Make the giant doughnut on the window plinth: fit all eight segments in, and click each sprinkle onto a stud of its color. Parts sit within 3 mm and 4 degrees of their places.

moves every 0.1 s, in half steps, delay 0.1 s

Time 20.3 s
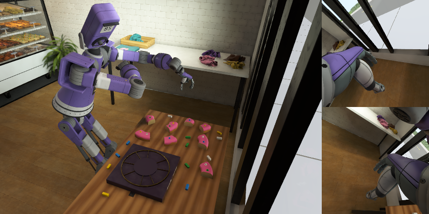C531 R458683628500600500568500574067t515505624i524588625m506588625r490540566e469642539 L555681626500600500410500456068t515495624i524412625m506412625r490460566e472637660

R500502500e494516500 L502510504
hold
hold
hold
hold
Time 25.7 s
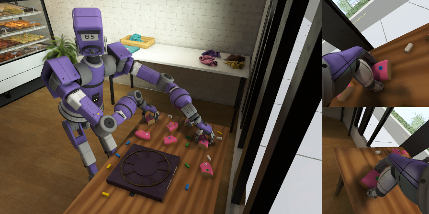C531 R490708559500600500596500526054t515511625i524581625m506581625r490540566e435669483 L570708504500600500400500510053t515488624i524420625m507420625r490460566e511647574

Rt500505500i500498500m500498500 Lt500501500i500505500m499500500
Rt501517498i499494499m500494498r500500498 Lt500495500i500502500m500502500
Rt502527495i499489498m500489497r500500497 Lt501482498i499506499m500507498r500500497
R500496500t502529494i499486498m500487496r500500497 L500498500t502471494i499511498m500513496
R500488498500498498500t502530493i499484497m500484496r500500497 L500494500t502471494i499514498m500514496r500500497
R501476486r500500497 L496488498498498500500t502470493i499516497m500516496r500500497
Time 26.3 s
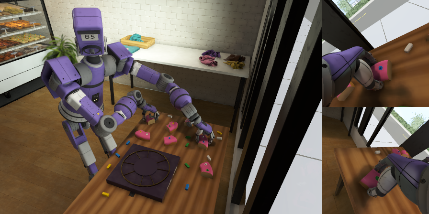C531 R490707559500600500596500527050t515514624i524579625m507580625r490540562e435669483 L570708504500600500400500510049t516485624i524422625m506422625r490460563e511647574

R500464468500498500500i499484498r500500497 L492482495498496500500
R496458442500496502500r500501497 L483480491500492500500r500500497
R490458411500494500500 L469476484500486500500r500499497
R486464389500492500500r500501497e463472399 L454478475500482500500
R480470382500490500500e449466394 L444478470502476500500m499515496r500499497
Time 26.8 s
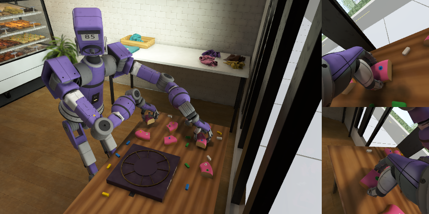C531 R488697541501600500595499531050t515514624i524579625m507579625r490541558e430664466 L564702501501600499400501500048t516486624i524422625m507422625r490459559e512646573

R473476380500490502500e435466397 L438482466502472500500
R467480377500492502500r500501499e421466402 L432484463500470500500
R461482379500492500500e410462407 L428488463500470500500r500499499
R454482380500490500500 L428488463502470502500
R450484384500490502500 L428492463502470502500
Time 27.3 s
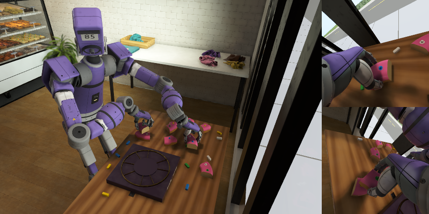C531 R479692509501600500592499539050t515514624i524579625m507579625r490543556e409655441 L546699492500600500403500474048t516486624i524422625m506422625r490457556e508648561

R444484386500492502500 L428492463502468500500
R440484389500492500500 L428494463500468500500e473504436
R436484391498492500500 L428492463500468500500e472498438
R429484395498492502500 L428492463500470502500e474488436
R423482396500490502500 L427494461502470502500e477474434
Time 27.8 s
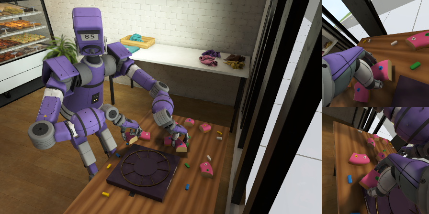C531 R463688481500600500589500546050t515514624i524579625m507579625r490543556e378641429 L528697482500600500415500448048t516486624i524422625m506422625r490457556e501649544

R419482400500490500500 L430492463502468500500e479454434
R415484402500490500500 L428494463500468500500e475448434
R410484407500492502500 L434492465500470500500e470452440
R406484413500492502500 L440496468500472502500e466466443
R406486419500490502500 L448498472500476502500e465476451
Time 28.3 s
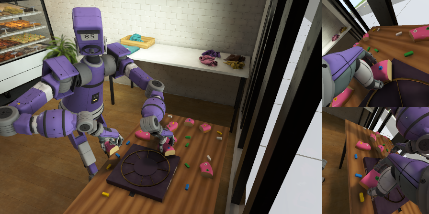C531 R440683456500600500585500553050t515514624i524579625m507579625r490543556e348625433 L510696473500600500432500427048t516486624i524422625m506422625r490457556e494638528

R409486427500490502500 L454498477500480502500e467484462
R418490440500492502500 L463500481500484500500e470490468
R431494453500492500500 L471504486500488500500e476496476
R448500466 L481504489500492500500e481498483
R467504480500496502500 L488504493500494502500
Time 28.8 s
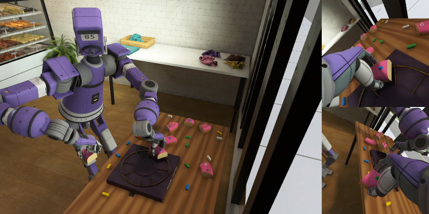C531 R421681441501600500581499559050t515514624i524579625m507579625r490543556e333615441 L501696469500600500442500418048t516486624i524422625m506422625r490457556e487636520

R485506491 L494504498
hold
hold
hold
L502504498498502500500
R500500500 L502510496
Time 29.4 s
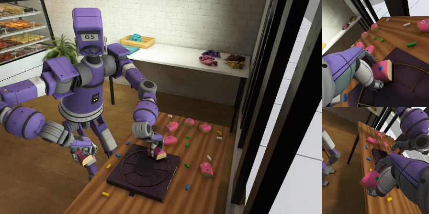C531 R419682440500600500580500560050t515514624i524579625m507579625r490543556e333614441 L501697468499600500443499418048t516486624i524422625m506422625r490457556e486636520

L502512498
L498510498
L498508498500502498500
L498506498
L500506500
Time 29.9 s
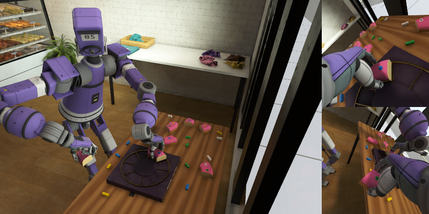C531 R419682440500600500580500560050t515514624i524579625m507579625r490543556e333614441 L501699467500600500442500418048t516486624i524422625m506422625r490457556e485637520

L500506500t502477496i498512499m500511498
L500508500t501492499i499504499m500504499
L500506500t500501500i500499500m500499500
L500504500t500501500m500499500
Rt503530493m498485496r500501500 L500502500t500501500i500498500m500498500
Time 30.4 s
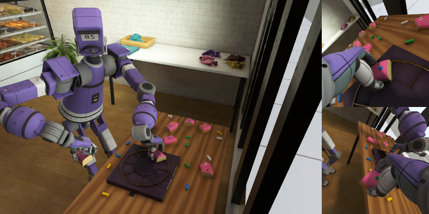C531 R419682440500600500580500560050t515514624i524579625m507579625r490543556e333614441 L501701467500600500442500418053t516488625i524420625m506420625r490457556e485638519

L500502500t500501500i500498500m500498500
Lt500506500i500495500m500495500r500501502
Lt499508500i500492500m500492500r500501505
Lt499506500i500494500m500494500r500501505
Lt500502500r500501506
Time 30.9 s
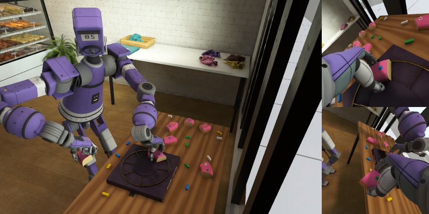C531 R419682440500600500580500560050t516514624i523579625m506579625r490543556e333614441 L501701467500600500442500418068t515495625i524412625m506412625r490458560e484638519

Lr500501505
L500492500r500501504
L500482502
L502464506500504500500
L507450515500510500500e538468523
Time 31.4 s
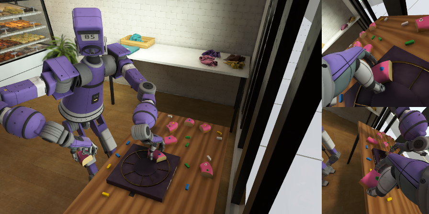C531 R419682440500600500580500560050t516514624i523579625m506579625r490543556e333614441 L501698468500600500441500419068t515495625i524412625m506412625r490460566e486637520

L515444539500526500500e571452551
L525450568500542500500e593436579
Rt501529494 L531474592500556500500e595426601
L536496607502564502500e584422614
L538510615502568502500e573438630
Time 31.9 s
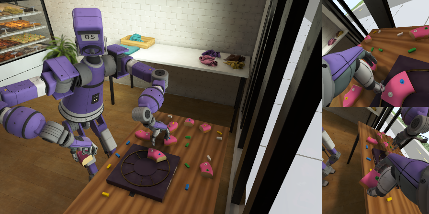C531 R419682440500600500580500560050t516514624i523579625m506579625r490543556e333614441 L507688486501600499415500448068t515495625i524412625m506412625r490460566e507621541

L536514613502570502500e558460639
L534514611502570500500e545482652
L534514609502568500500
L534514609502568500500
L534514609500568500500
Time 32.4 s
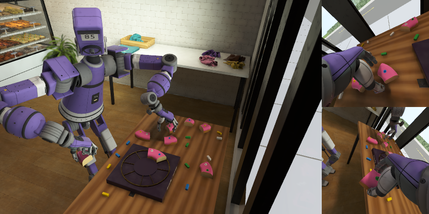C531 R419682440500600500580500560050t515514624i523579625m506579625r490543556e333614441 L517692514500600500400500508068t515495625i524412625m506412625r490460566e518615581

L533514605500564502500
L529514594500558500500e450516669
L526516580500550500500e442524640
L522516562500536500500e449520599
L515512541500524500500e464512560
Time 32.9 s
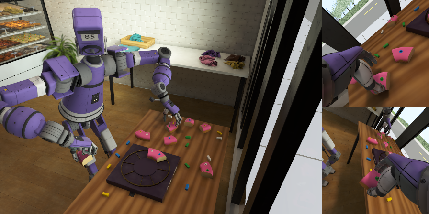C531 R419682440500600500580500560050t515514624i523579625m506579625r490543556e333614441 L524696537500600500415500553068t515495625i524412625m506412625r490460566e506618620

L508512523500514500500
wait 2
L500500500
hold
L500502500
L500512498
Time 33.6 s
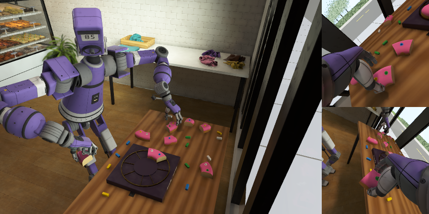C531 R419682440500600500580500560050t515514624i523579625m506579625r490543556e333614441 L525697540500600500419500559068t515495625i524412625m506412625r490460566e504619624

L498524498
L498536498
L498540498500500498500
L500536498
Rt501530494m500485497 L500526500t500498500i500503500m500503500
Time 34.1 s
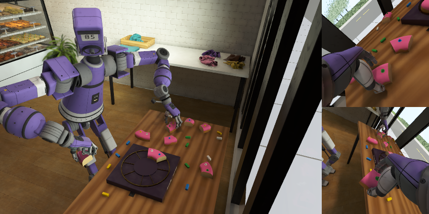C531 R419682440500600500580500560050t515514624i523579625m506579625r490543556e333615441 L524705539500600500419500559068t515495625i524412625m506412625r490460566e506622621

L500516500t500496500i500505500m500505500
Li500505500m500505500
L500502500t499496500i500505500m500505500
Lt499496500i500505500m500505500
Lt500496500i500505500m500505500
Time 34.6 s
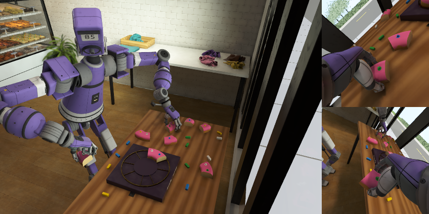C531 R419682440500600500580500560050t514513624i523579626m506579626r490543556e333615441 L524708539501600500419500559057t515491625i524419625m506418625r490460566e506623620

Lt500496500i500505500m500505500
Lt500501500i500505500m500501500
Lt500494500i499502500m500502500
L500498500t501482498i499506499m500507498r500500498
L500492498t502471495i499511498m500512496r500500497
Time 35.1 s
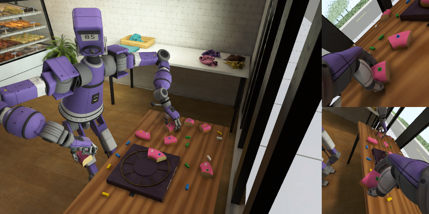C531 R419682440500600500580500560050t514513624i523579626m506579626r490543556e333615441 L524708539501600500419500559051t515488625i524422625m506422626r490460565e506623620

L498482494500502500500t502471494i499514498m500514496r500500497
L491468479500508500500t502470493i499516497m499516496r500500497
L481458459500516500500i498516497r500500497
L469454430500528500500r500500497
L457456407500538500500r500499497
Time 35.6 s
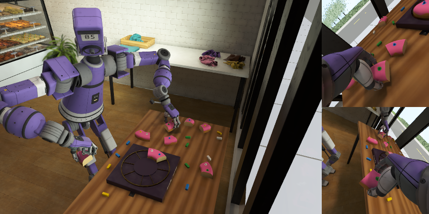C531 R419682440500600500580500560050t514513624i523579626m506579626r490543556e333615441 L521700531501600500426500567049t515487624i524423625m506423625r490460560e508620617

L450462392500544500500
L448470388500546502500e535476404
L448472384500548500500r500499498e532470392
L448474382500548500500e524470387
Rt503530493 L446478384500546500500e514476385
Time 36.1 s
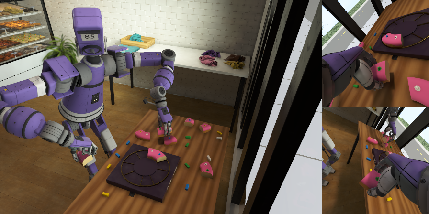C531 R419682440499600500580500560050t514513624i523579626m506579626r490543556e333615441 L508692502500600501459499591049t515487624i523423625m506423625r490458557e517614591

L446474382500548500500r500499499e504470382
L444476382500548500500e495468379
L446474382500548500500e484466381
L448476384500546500500e474472382
L448478384500546500500e468484389
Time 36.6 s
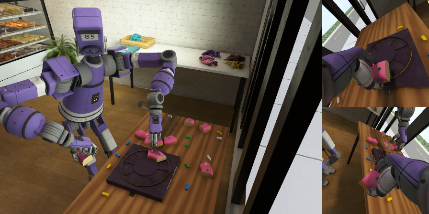C531 R419682440500600500580500560050t515513624i523579626m506579626r490543556e333614441 L494686472501600502501498600049t515487624i523423625m506423625r490457556e514606560

L446478380498548500500e462508391
L446484382498548500500
L446494384498548500500
L448510388500548500500
L457530405500540500500
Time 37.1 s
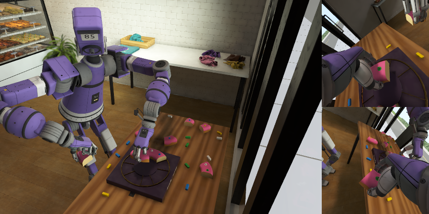C531 R419682440500600500580500560050t515513624i523579626m506579626r490543556e333614441 L480683441501600501542499591049t515487624i523423625m506423625r490457556e502618532

L465546423498532500500
L483552457498518498500e439568452
L491550479498510498500e460558475
L502536494
L502524498
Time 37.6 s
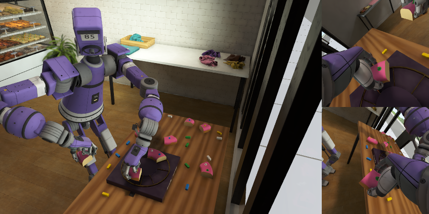C531 R419682440500600500580500560050t515513624i523579626m506579626r490543556e333614441 L474695430501600501557499582049t515487624i523423625m506423625r490457556e487633520

hold
Lt501470494i499516497
hold
hold
hold
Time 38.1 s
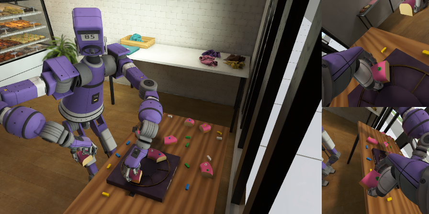C531 R419682440500600500580500560050t515513624i523579626m506579626r490543556e333614441 L474696430502600500557499582049t514487624i524423625m506423625r490457556e487634520

hold
L502506502500500502500
L504514504500500504500
L504516506
L502510504
L502506502
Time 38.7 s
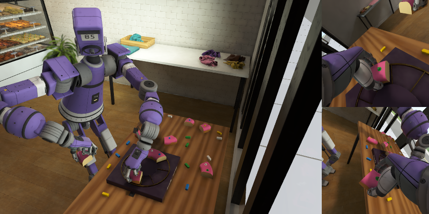C531 R419682440500600500580500560050t515513624i523579626m506579626r490543556e333614441 L475698431500600500557500582049t514487624i524423625m506423625r490457556e487636521

Rt504530493m499485496 L500508502
L500508500
L500508500t502477496i499512498m500512497
L500506500t500492499i500504499m500504499
L500506500t500501500i500499500m500499500
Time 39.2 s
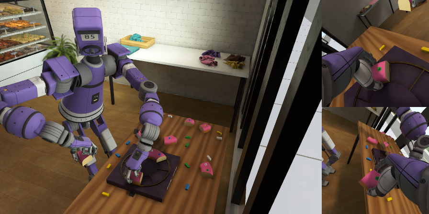C531 R419682440500600500580500560050t516514624i523579626m506579626r490543556e333614441 L475700431500600500557500582049t514487624i524423625m506423625r490457556e487637521

L500504500t500501500
L500504500t500501500i500498500m500498500
Rt501530493 Lt500501500i500497500m500498500
Lt500504500i500494500m500494500r500501502
Lt501507500i500491500m500490500r500501505
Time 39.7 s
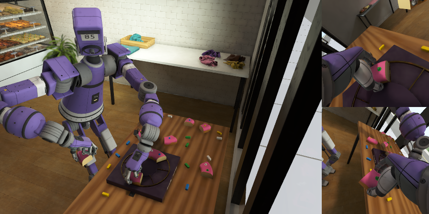C531 R419682440500600500580500560050t516514624i523579626m506579626r490543556e333614441 L475701431500600500557500582055t514490624i524420625m506420625r490457556e486638521

Lr500501505
Lm500496500r500501506
Lt501501500r500501505
R500498500 L500496500t500499500r500501504
R502492500500498500500 L500488500t500498500
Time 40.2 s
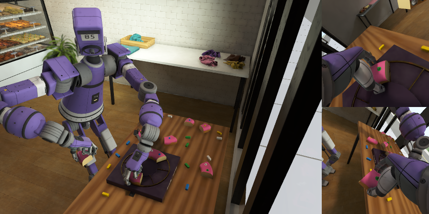C531 R419682440500600500580500560050t516514624i523579626m506579626r490543556e333614441 L475701431500600500557500582070t515497624i524412625m506411625r490459564e486638521

R506488502500490500500 L504474504500498500500
R512484507500478500500 L507458513500496500500
R521484514500464500500 L518448531500492500500
R527488518500450500500 L534446557500484500500e577452568
R533492518500436500500 L550456584500476500500e588448592
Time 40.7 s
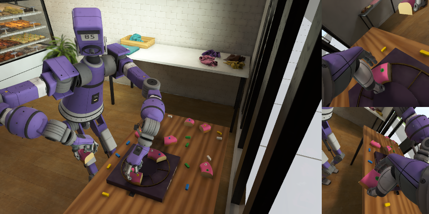C531 R421679442500600500567500574050t516514624i523579626m506579626r490543556e339619437 L478692435500600500553500585069t515495624i524412625m506411625r490460566e498630529

R535496521500428500500t501530494i500485497 L561472603500470502500e584454610
R537500519500426500500 L564486611500468502500e570464617
R535504517500424500500 L566494615502468502500e557470622
R537502513500424500500 L566492613502468502500e544472619
R539504513500426502500 L564496613502468500500e532478619
